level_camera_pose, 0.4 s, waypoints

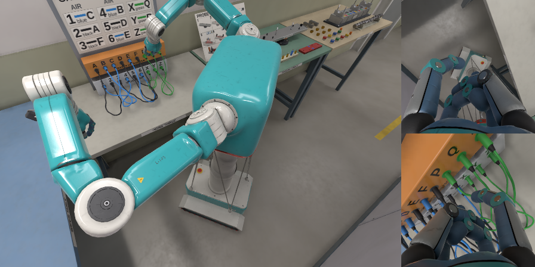R -257 547 991, -29 83 47, 44 55 -71, 0, tips 0 18 95, 15 0 123, 0 -16 67, -15 0 123. L -360 481 369, -15 98 14, -75 -21 63, 0, tips 0 -18 95, 15 0 123, 0 16 67, -15 0 123. Base. Camera 1597, 1 78 62, 100 -1 0
R436637498471583547544555429000t500500500i500500500m500500500r500500500 L410620342485598514425479563000t500500500i500500500m500500500r500500500 B500500500

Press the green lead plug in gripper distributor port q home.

R435637499471584547545555429000t500505488m500500509 L410620342484598515425478562000t500494490m500501509
